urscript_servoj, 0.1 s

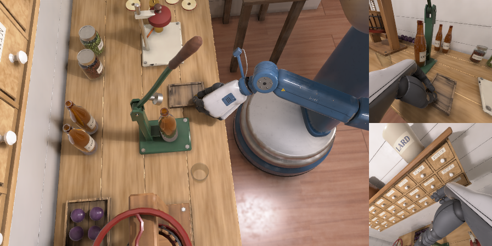R joints 66 40 -21 125 -114 83 -70, 666 -110 778, 22 92 -33, 95 -28 -14, 136, tips 21 -15 175, 30 148 177, 6 149 178, -18 150 173, -40 147 146. L joints -18 12 -22 121 -24 -54 91, 562 127 32, 45 -45 -77, -71 -71 0, 0, tips 22 -52 177, 23 -76 178, 9 -62 96, -14 -59 86, -31 -57 77. Torso joints 586. Camera 618 624 1046, 1 -36 -93, -100 8 -4
servoj([1.1545, 0.7032, -0.3607, 2.1824, -1.9868, 1.4543, -1.2234]) # right
rq_move(0) # right
set_thumb([0.021, -0.015, 0.175]) # right
set_index([0.030, 0.148, 0.177]) # right
set_middle([0.006, 0.149, 0.178]) # right
set_ring([-0.018, 0.150, 0.173]) # right
set_little([-0.040, 0.147, 0.146]) # right
servoj([-0.3215, 0.2178, -0.3753, 2.1051, -0.4256, -0.9485, 1.5896]) # left
rq_move(255) # left
set_thumb([0.022, -0.052, 0.177]) # left
set_index([0.023, -0.076, 0.178]) # left
set_middle([0.009, -0.062, 0.096]) # left
set_ring([-0.014, -0.059, 0.086]) # left
set_little([-0.031, -0.057, 0.077]) # left
set_torso([0.586])

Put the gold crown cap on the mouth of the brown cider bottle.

servoj([-0.3099, 0.2356, -0.3672, 2.1712, -0.3824, -1.0107, 1.5549]) # left
set_thumb([0.022, -0.056, 0.176]) # left
set_index([0.024, -0.072, 0.177]) # left
set_ring([-0.015, -0.059, 0.085]) # left
set_little([-0.030, -0.057, 0.077]) # left
